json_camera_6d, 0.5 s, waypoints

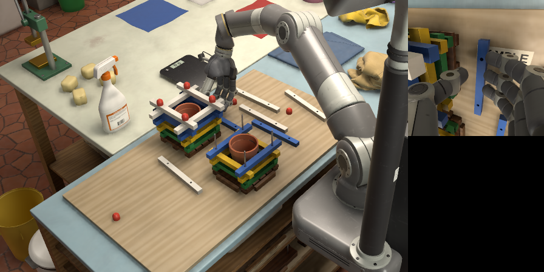R 35 -115 1952, -16 89 43, 70 -20 68, 24, tips 0 -25 176, 30 22 178, 0 23 178, -30 23 178. Base. Camera 1244, -9 -76 -64
{"arm": {"position": [0.035, -0.115, 1.952], "rotation": [-0.691, -0.415, 0.592, 0.704, -0.203, 0.680], "gripper": 0.024, "thumb": [0.000, -0.025, 0.176], "index": [0.030, 0.022, 0.178], "middle": [0.000, 0.023, 0.178], "ring": [-0.030, 0.023, 0.178]}, "base": [0.000, 0.000, 0.000]}

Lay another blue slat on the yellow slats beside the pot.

{"arm": {"position": [0.038, -0.089, 1.974], "rotation": [-0.691, -0.417, 0.591, 0.705, -0.205, 0.679], "gripper": 0.024, "thumb": [0.000, -0.025, 0.176], "index": [0.030, 0.023, 0.178], "middle": [0.000, 0.023, 0.178], "ring": [-0.030, 0.023, 0.178]}, "base": [0.000, 0.000, 0.000]}
